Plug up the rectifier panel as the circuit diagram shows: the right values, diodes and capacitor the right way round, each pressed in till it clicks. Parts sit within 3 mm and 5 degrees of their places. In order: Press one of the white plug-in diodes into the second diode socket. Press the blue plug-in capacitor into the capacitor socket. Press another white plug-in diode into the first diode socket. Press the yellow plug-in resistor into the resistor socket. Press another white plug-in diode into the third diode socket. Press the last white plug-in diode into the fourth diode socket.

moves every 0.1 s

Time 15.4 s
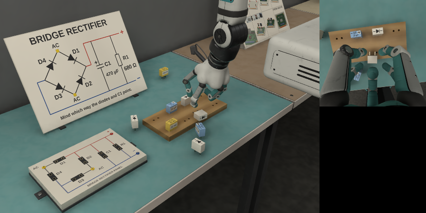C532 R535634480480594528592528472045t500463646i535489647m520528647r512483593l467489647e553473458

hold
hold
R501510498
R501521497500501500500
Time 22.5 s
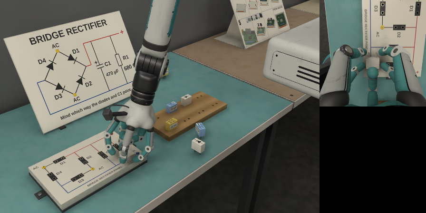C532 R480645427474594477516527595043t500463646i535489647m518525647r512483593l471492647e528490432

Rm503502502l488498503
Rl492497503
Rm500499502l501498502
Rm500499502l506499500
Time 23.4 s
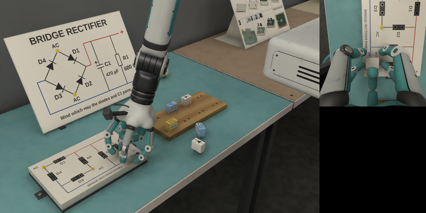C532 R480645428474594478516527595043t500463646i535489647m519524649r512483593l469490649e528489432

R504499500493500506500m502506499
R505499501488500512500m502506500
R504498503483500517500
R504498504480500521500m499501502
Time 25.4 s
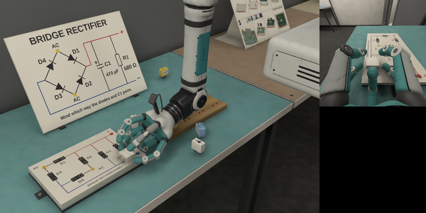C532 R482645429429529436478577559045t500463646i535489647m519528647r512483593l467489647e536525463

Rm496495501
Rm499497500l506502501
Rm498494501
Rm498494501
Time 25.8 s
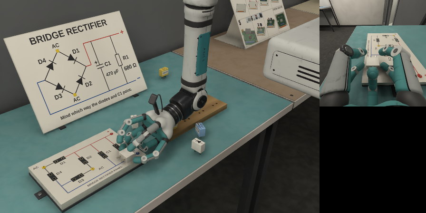C532 R482645429429529436478578559042t500463646i535489647m517523648r512483593l471491648e536525463

Rm497495501l507503500
Rm495494499l508503499
Rm496496498l507503499
Rm496495497l507502498
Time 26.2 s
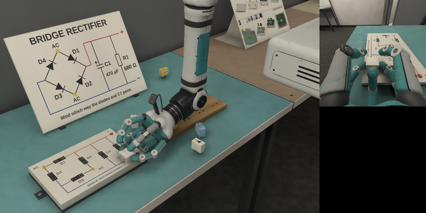C532 R482645429429529436478578559038t500463646i535489647m514519648r512483593l476492648e536525463

Rm494493496l510503496
Rm492492495l511504495
Rm490491494l512506494
Rm489492494l512507494
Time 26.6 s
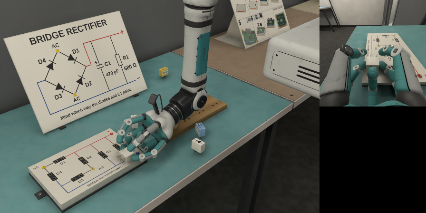C532 R482645429429529436478578559038t500463646i535489647m514518648r512483593l478491648e536525463

Rm488492494l511509494
Rm488493494l511510494
R501496500
R501487500
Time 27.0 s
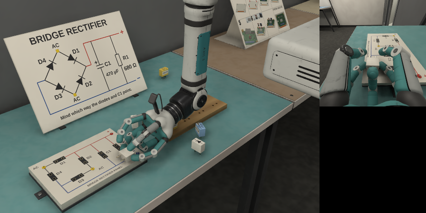C532 R482644429429529436478578559038t500463646i535489647m513520648r512483593l477493648e536525463

R499479500499498499500
R493476499497491494500
R486477500495484489500
R480481500497479484500
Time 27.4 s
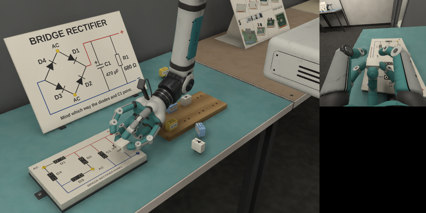C532 R478635429444533424478583552038t500463646i535489647m513520648r512483593l477494648e535516461

R478486499502477480500
R478489498508479477500
R479491496512481477500
R480493495517484477500
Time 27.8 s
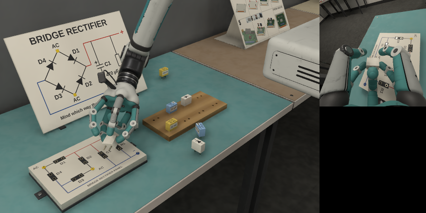C532 R469632427483555418490581557038t500463646i535489647m513520648r512483593l477494648e530512453

R480494494521487477500
R480494493525490478500
R481496493529493480500
R481497493533497483500
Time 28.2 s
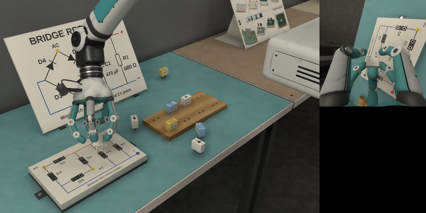C532 R461631426515582445503555583038t500463646i535489647m513520648r512483593l477494648e524509438

R481499492535499487500
R481500491538502491500
R482503492539504494500
R483507492538505499500
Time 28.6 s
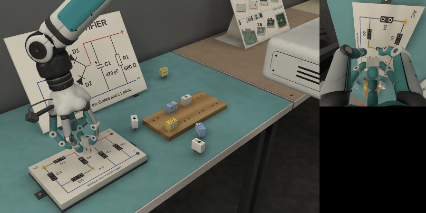C532 R452632424525597495511503599038t500463646i535489647m513520648r512483593l477494648e519510420

R487512494532505502500
R494516496519503503500
R500517499508501502500
R503511501
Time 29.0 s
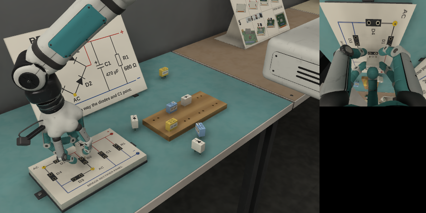C532 R449639423523596517515479597038t500463646i535489647m513520648r512483593l477494648e517517411

R502504500
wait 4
R502499500
hold
hold
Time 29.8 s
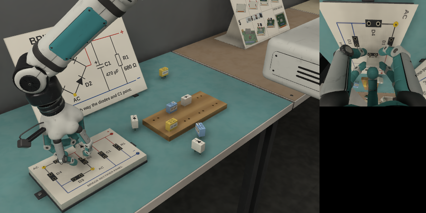C532 R449639423523596517515479597038t500463646i535489647m513520648r512483593l477494648e517518410

R502500499499499500500
R502501499
R502501500
R502503500
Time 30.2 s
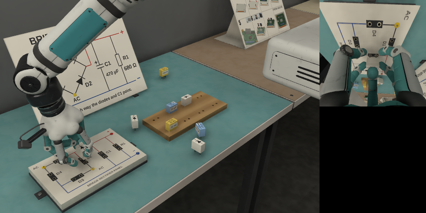C532 R449640423523596517514480597038t500463646i535489647m513520648r512483593l477494648e517518411

R502505500
hold
hold
R501499500
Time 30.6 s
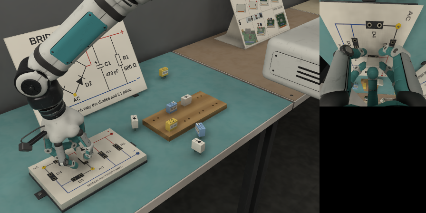C532 R449642423523596517514480597038t500463646i535489647m513520648r512483593l477494648e517520411

hold
hold
R502501500501500500500
R502505500502500500500
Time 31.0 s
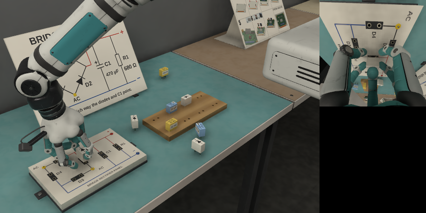C532 R449642423523596517514479597038t500463646i535489647m513520648r512483593l477494648e517520410

R502508499
R502507499
R502505500
Rm498495498l505500498
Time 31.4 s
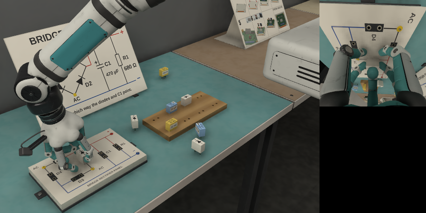C532 R449644423523596519514478597038t500464646i534489646m513520647r512483593l477494648e517523410

R503501501i501499501m498492498l509500497
R503497501t500501500i502498501m497489496l512501495
R503496500
Rt500500501m494490496l511504495
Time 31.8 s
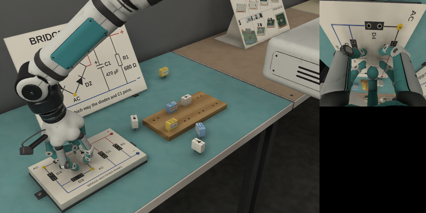C532 R450644423523596519514478597037t500464646i536488647m516517648r512483593l479490647e517522410

Rt500499500i500501500m491492495l511507495
hold
Ri499501500m502504500l496499500
Rm504504499l494497499
Rm505504499
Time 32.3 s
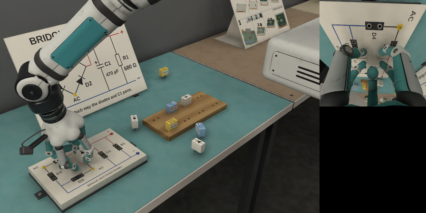C532 R449644423523596518514478597040t500463646i535489647m517520648r512483593l477490647e517522410

Rm505504499l495497499
Rm504507500l492499500
Rm501506500l494500500
Rl495501500
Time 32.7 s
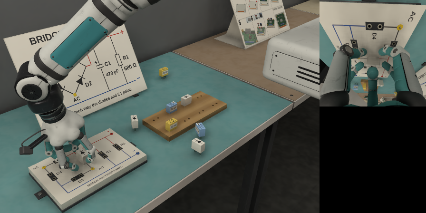C532 R449644423523596518514478597045t500463646i535489647m522526647r512483593l469488647e517522410

Rl498501500
hold
hold
R501490500
R503479501500498500500
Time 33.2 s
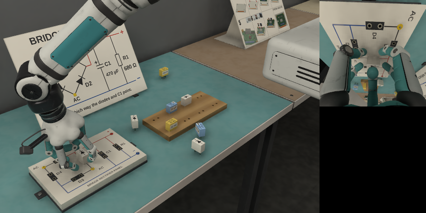C532 R450642423523596518514478597045t500463646i535489647m521527647r512483593l467489647e517521410

R514468505498489499500
R528464510495479496500
R540470515493468493500
R549482519491461491500
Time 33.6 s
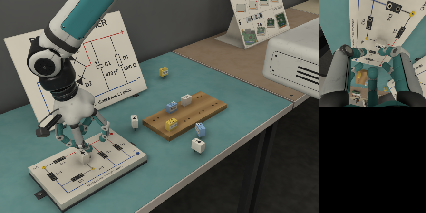C532 R459630427522596519484484597045t500463646i535489647m521527647r512483593l467489647e521500412

R553490521490458491500
R553493521489458491500
R553496522489458491500
R553498522489457491500
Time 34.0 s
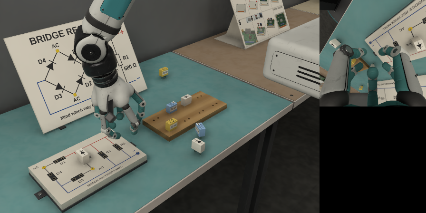C532 R482627435522596518429504570045t500463646i535489647m521527647r512483593l467489647e527484418

R552499523488457491500
R552500523487457492500
R552502524487457493500
R552503524487457493500
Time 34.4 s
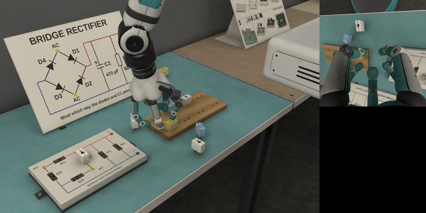C532 R504627445523596514403521511045t500463646i535489647m521527647r512483593l467489647e534475426

R551504524487456494500
R550506524486457495500
R549509524486458496500
R545512522487461497500
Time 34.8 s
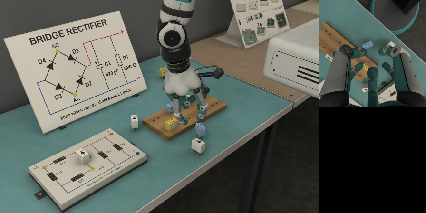C532 R525631455522597508418523447045t500463646i535489647m521527647r512483593l467489647e540472438

R533513516491471498500
R520511509495483499500
R509506503498492499500
R504502501
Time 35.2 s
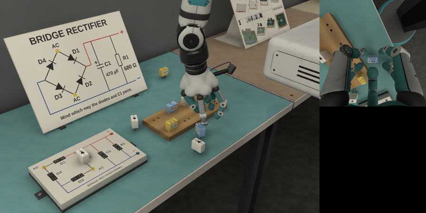C532 R535635460522597505438518424045t500463646i535489647m521527647r512483593l467489647e542475445

hold
R501499500
R501500500
R500507500500499501500
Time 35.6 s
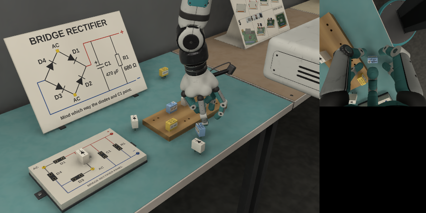C532 R535636460522597506438518423045t500463646i535489647m521527647r512483593l467489647e541475445

R499515500500498501500
R499519500
R500519500
R502515500
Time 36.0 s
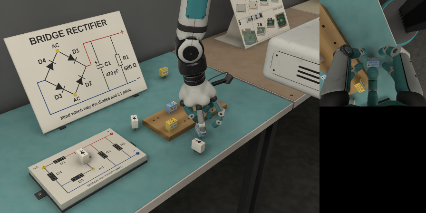C532 R534644460522597506440518422045t500463646i535489647m521527647r512483593l467489647e538482447

R502510500501500501500
hold
hold
R501499499500500500500
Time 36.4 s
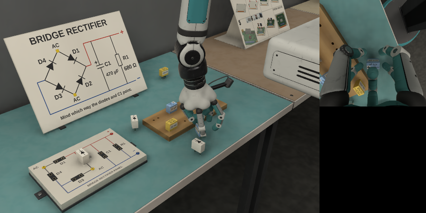C532 R534646460521598507439518422045t500463646i535489647m521527647r512483593l467489647e537484447

hold
hold
Rm496495501l506502501
Rm496496501
Rm496496501
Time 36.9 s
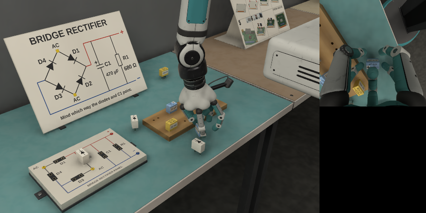C532 R534646460521598507440518422043t500463646i535489647m519525648r512483593l471490648e537484447

Rm495494499l507503500
Rm495493499l507503499
Rm495494499l507503499
Rm496495499l506502499
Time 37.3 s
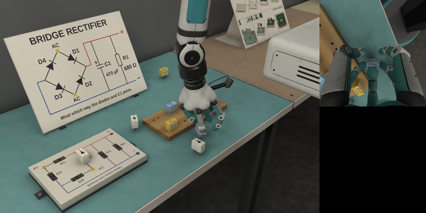C532 R534646460521598507440518422039t500463646i535489647m515520648r512483593l476492648e537484447

Rm494493497l509503497
Rm492492496l510504497
Rm491491495l510505496
Rm489491494l511507495
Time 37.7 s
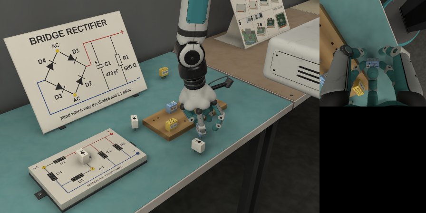C532 R534646460521598507440518422038t500463646i535489647m514518648r512483593l478491648e537484447

Rl511509494
R501498500m488492494l511510494
R501491500
R499482499500499500500
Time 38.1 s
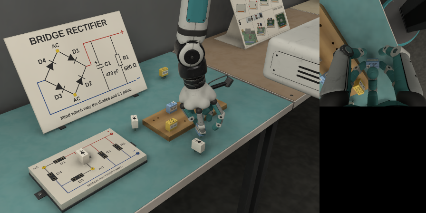C532 R534645460521598507439518423038t500463646i535489647m514519648r512483593l477493648e537483447

R485474493501496500500
R468470485502493500500
R454475479503491499500
R447483476503489499500
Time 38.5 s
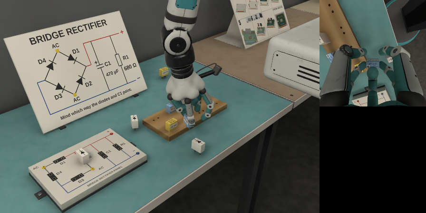C532 R522634455521597511447521418038t500463646i535489647m514519648r512483593l477493648e537475436

R444489476502489499500
R443491476502489500500
R443494475501488500500
R444496475500488500500
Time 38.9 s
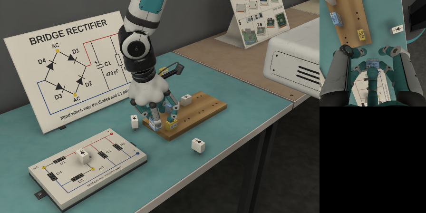C532 R497630445520596518462524411038t500463646i535489647m514519648r512483593l477493648e531479424

R444498475499489500500
R444501476498488500500
R446506477497488500500
R453512480497490500500
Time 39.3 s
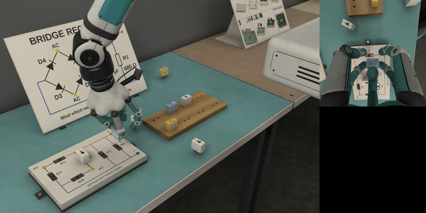C532 R472631434518597519479522405038t500463646i535489647m514519648r512483593l477493648e524490416

R472517488498494501500
R490518496
R500511500
R502504500
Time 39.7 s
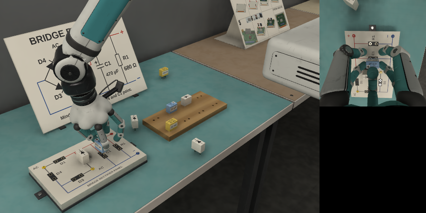C532 R464638431516597518484521404038t500463646i535489647m514519648r512483593l477493648e521499415

R502500500
hold
hold
R502499501500501500500
R502500501500502499500
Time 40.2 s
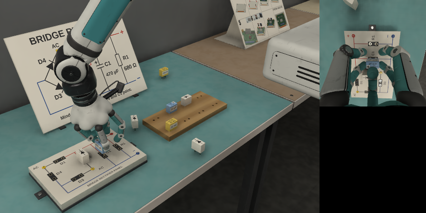C532 R464638431516597518483521404038t500463646i535489647m514519648r512483593l477493648e521500415

R502501500
R502501500500501500500
R501503500
R501504500
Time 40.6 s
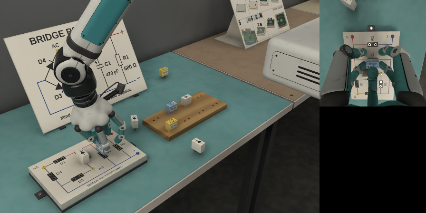C532 R464639431517597518481521404038t500463646i535489647m514519648r512483593l477493648e520501415

R501503500
hold
hold
hold
R502502500
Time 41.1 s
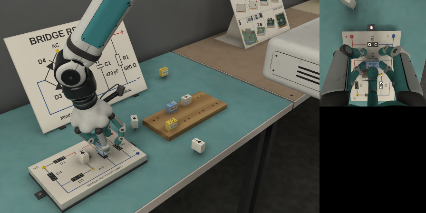C532 R464641431517597518481521404038t500463646i535489647m514519648r512483593l477493648e520502415

R502506500502501501500
R501508500
R501506499
R501504500
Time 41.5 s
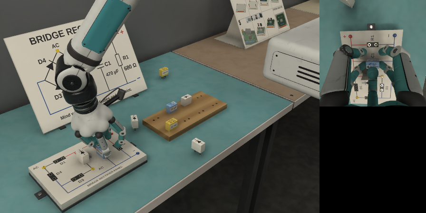C532 R464643431517597519480522405038t500463646i535489647m514518648r512483593l477493648e520504415

R502502501m496497497l506501496
R502499501m494496496l507502496
R502495501m492495495l509503495
Rm490493495l512505494
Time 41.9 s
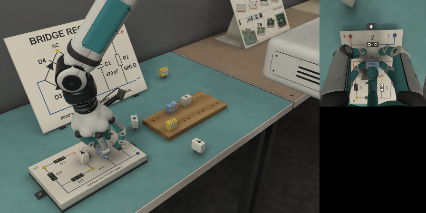C532 R464643431517597519481522404038t500463646i535489647m514519647r512483593l477492648e520504415

Rm490493495
hold
R501496500
Rm504506500l493498500
Rm504505499l494498499
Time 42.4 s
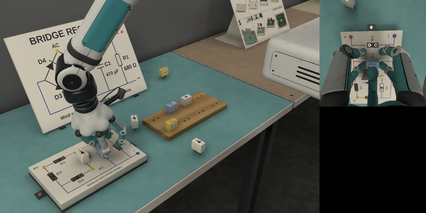C532 R464642431517597519481522404040t500463646i535489647m515522647r512483593l475493647e520503415

hold
Rm504505499l493497500
Rm504504500
hold
